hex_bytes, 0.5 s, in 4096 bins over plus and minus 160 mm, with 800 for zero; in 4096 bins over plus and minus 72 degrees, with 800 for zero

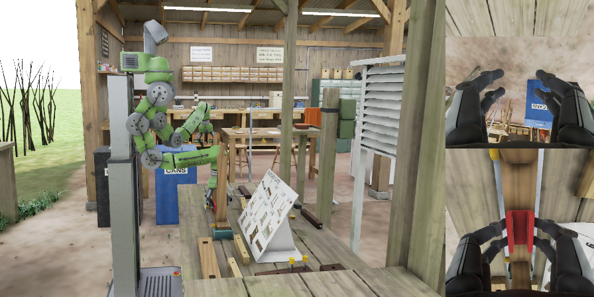R -18 581 1664, 1 100 1, 99 -2 15, 34, tips 18 -24 145, 18 26 146, -18 26 145, -18 -24 145. L -99 386 2337, 8 94 34, -99 11 -7, 52, tips 19 34 146, 18 -34 146, -18 -34 146, -18 34 146. Base. Camera 1364, 0 18 98, 100 -1 0

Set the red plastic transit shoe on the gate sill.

7F77F9880800800800D8480080080080080080080080080080080080080080080080080080094F800800800800800800800800800800800800800800800
